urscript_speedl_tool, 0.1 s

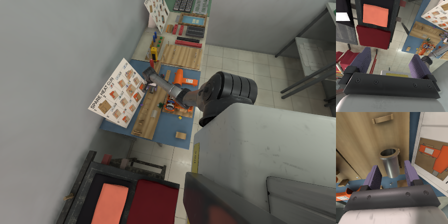R -132 809 538, 0 100 0, -97 0 26, 57. L -310 190 -121, 0 100 0, 17 0 98, 94. Base. Head -80 69. Camera 1711, 0 93 36, 100 0 0

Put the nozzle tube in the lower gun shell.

speedl(in_tool([-0.002, 0.000, 0.031, 0.00, 0.00, 0.00]), a=5) # right
rq_move(136) # right
speedl(in_tool([0.000, 0.000, 0.000, 0.00, 0.00, 0.00]), a=5) # left
rq_move(0) # left
set_base([0.000, 0.000, 0.00])
set_head([0.00, 0.00])
